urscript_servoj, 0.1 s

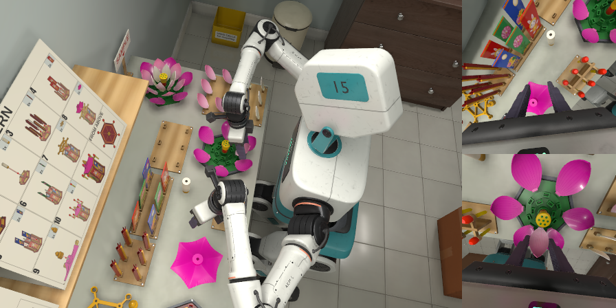R joints 105 24 -91 114 -60 90 -96, 285 -56 81, -26 -2 -97, 10 -100 0, 50. L joints 134 69 -104 134 -73 93 25, 346 260 148, 24 0 -97, -63 -76 -16, 46. Torso joints 212. Base. Camera 286 651 1265, 3 -49 -87, -96 -27 12
servoj([1.8377, 0.4231, -1.5948, 1.9944, -1.0537, 1.5753, -1.6743]) # right
rq_move(155) # right
servoj([2.3387, 1.1981, -1.8126, 2.3444, -1.2668, 1.6176, 0.4282]) # left
rq_move(163) # left
set_torso([0.212])
set_base([0.000, 0.000, 0.0000])

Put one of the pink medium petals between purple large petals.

servoj([1.8261, 0.4313, -1.5985, 2.0046, -1.0687, 1.5620, -1.6767]) # right
rq_move(174) # right
